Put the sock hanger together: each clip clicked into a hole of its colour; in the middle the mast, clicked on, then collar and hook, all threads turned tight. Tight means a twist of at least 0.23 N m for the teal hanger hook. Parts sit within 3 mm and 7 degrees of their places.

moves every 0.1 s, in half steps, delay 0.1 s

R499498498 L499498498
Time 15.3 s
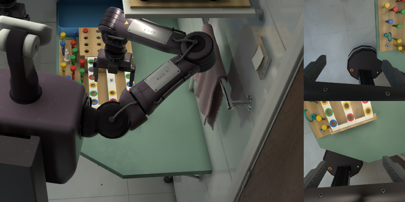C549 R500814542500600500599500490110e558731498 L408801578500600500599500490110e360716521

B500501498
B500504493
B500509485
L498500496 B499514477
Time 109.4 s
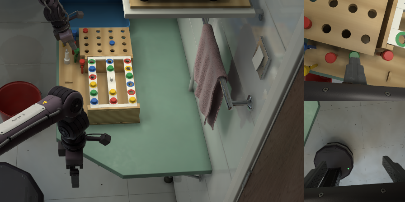C549 R477814452501600500510500401110e422734403 L456868637533594508527499404000e371764651

L505488502497522504500
L503492501498512501500
L502498499500504500500
L497500499
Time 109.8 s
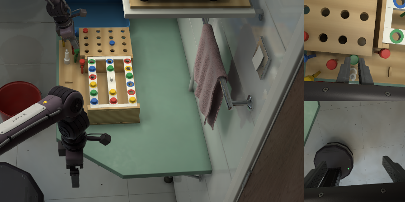C549 R477814452500600500510500401110e422734403 L458866637533595502513498401022e371763651

hold
L497498499
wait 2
L500518500
L502536499
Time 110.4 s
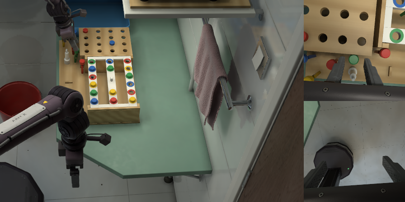C549 R477814452500600500510500401110e422734403 L457866637532595502513498401037e371763651

L500526500
L500506500
hold
hold
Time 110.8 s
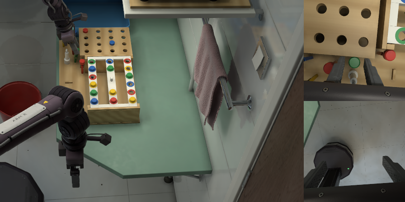C549 R477814452500600500510500401110e422734403 L458871638532595502513498401037e374765651

L497498499500500500463
hold
hold
hold
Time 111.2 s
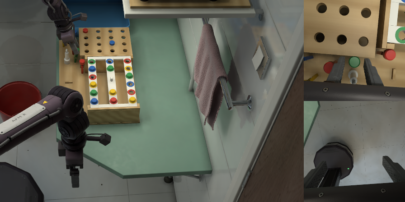C549 R477814452500600500510500401110e422734403 L458871638532595502513498401035e373765651

hold
hold
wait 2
L497476499
L496450497
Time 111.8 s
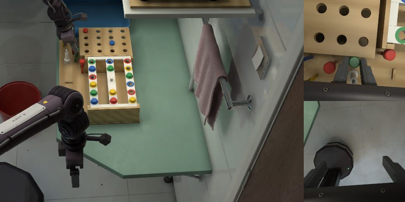C549 R477814452500600500510500401110e422734403 L458871638532595502513498401022e374765651

L496426497
L495410498499500498500
L497402495500498496500e463492497
L506408489504494494500e477500498
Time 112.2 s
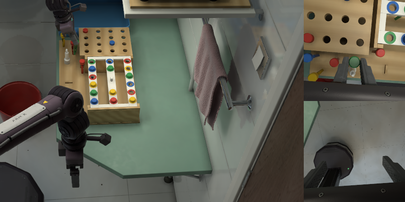C549 R477814452500600500510500401110e422734403 L457856637533594502513498401022e367762650

L529436467503494492500
L552466442503494492500
L564488430505494491500
L562498431505494491500
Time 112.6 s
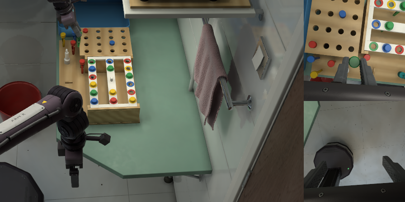C549 R476814452501600500510500401110e422734403 L463842630538592505517499401022e368762650

L547500445503494492500
L529500464e550500498
L511498481
L502498495499500498500
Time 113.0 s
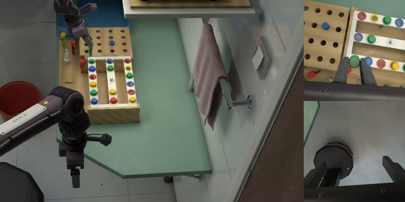C549 R477814452500600500510500401110e422734403 L475842618542590509521500402022e383764650

L498500501499500498500
hold
L497502499
L497524499
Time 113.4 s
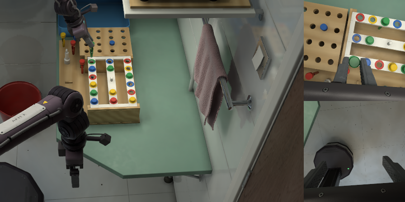C549 R477814452500600500510500401110e422733403 L475842618543590509521500402022e383764650

L498548501
L498566501
L498572501
L498566501
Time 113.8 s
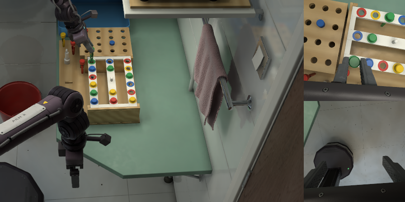C549 R477814452500600500510500401110e422733403 L475852618543590509521500402022e385766650

L497556499
L496540497
L497530499
L497520499
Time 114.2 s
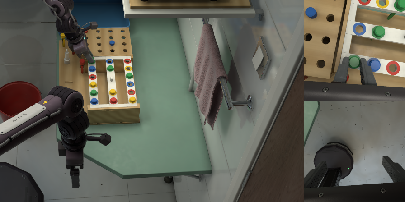C549 R477814452500600500510500401110e422733403 L475865618543590509521500402022e388769649

L496516500
hold
hold
L497502499
